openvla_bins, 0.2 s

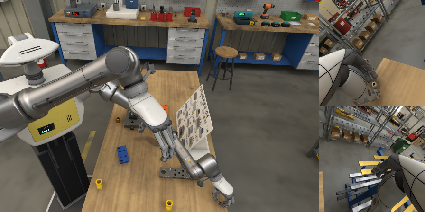R -9 97 609, -4 78 63, 69 48 -55, 104, tips 9 -10 133, 25 112 135, 7 113 135, -11 113 131. L 297 467 1040, -3 78 63, -85 -35 39, 25, tips 15 -30 134, 26 -71 135, 6 -71 136, -11 -44 71. Base. Camera 1031, 3 -78 -63

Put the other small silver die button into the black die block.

128 128 128 128 128 128 255 128 128 128 128 128 128 128 128 128 128 128 128 128 128 128 128 128 128 41 129 123 128 128 131 128 129 132 128 128 128 128 128 128 128
